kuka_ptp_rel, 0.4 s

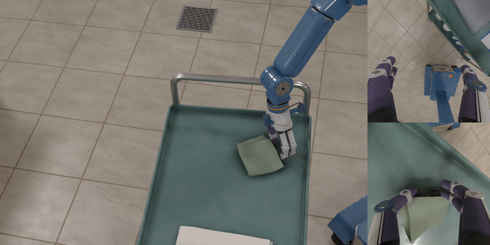R joints 141 17 98 -3 -41 -91, 554 -272 833, 4 19 -98, 13 97 19, 48, tips 0 -32 145, 12 32 147, -12 32 147. L joints 124 0 66 0 -57 90, 658 225 826, 0 0 -100, 0 -100 0, 126, tips 0 75 145, 12 -74 147, -12 -74 147. Torso joints 599. Camera 1274 558 2261, -29 -57 -77, -85 52 -7

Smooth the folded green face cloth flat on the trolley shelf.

R: PTP_REL {A1 -0.10, A2 -2.17, A3 0.34, A4 -1.63, A5 0.61, A6 3.00}
R: GRIP(54.9)
R: SET_thumb({thumb_x 0.0, thumb_y -3.1, thumb_z 0.2})
R: SET_index({index_x 0.0, index_y 2.2, index_z 0.0})
R: SET_middle({middle_x 0.0, middle_y 1.7, middle_z 0.0})
L: PTP_REL {A1 0.08, A2 -0.06, A3 0.10, A4 0.00, A5 0.03, A6 0.05}
